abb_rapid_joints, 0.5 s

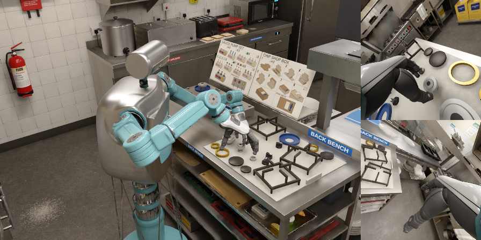R joints 125 61 -93 111 -97 82 -130, 492 -283 319, 0 0 -100, 100 0 0, 96, tips 15 -12 123, 21 106 124, 4 106 125. L joints 39 34 -25 108 61 -86 -17, 481 178 77, -1 0 -100, -57 82 1, 58, tips 15 -10 125, 21 -83 125, 4 -83 125. Torso joints 347. Base. Camera 546 -1344 1006, -21 86 -47, 98 21 -5
T_ROB_R: MoveAbsJ [124.8,61.2,-93.1,110.9,-97.0,82.2,-129.8], vmax, fine, tool0;
T_ROB_R: g_MoveTo 96.0;
T_ROB_R: Set_thumb [15.0,-12.0,123.1];
T_ROB_R: Set_index [21.2,105.6,124.3];
T_ROB_R: Set_middle [4.0,106.3,125.3];
T_ROB_L: MoveAbsJ [39.3,34.0,-24.6,107.9,61.2,-85.7,-16.6], vmax, fine, tool0;
T_ROB_L: g_MoveTo 57.9;
T_ROB_L: Set_thumb [14.9,-10.2,124.6];
T_ROB_L: Set_index [21.2,-83.2,125.5];
T_ROB_L: Set_middle [4.1,-83.2,125.4];
Set_torso [346.6];
Set_base [0.0,0.0,0.0];

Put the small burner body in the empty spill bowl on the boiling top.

T_ROB_L: MoveAbsJ [39.1,33.6,-25.1,107.4,60.8,-85.1,-17.3], vmax, fine, tool0;
T_ROB_L: g_MoveTo 58.1;
T_ROB_L: Set_thumb [14.9,-10.1,124.6];
T_ROB_L: Set_index [21.2,-83.4,125.5];
T_ROB_L: Set_middle [4.1,-82.8,125.4];
Set_base [-0.2,0.0,0.0];
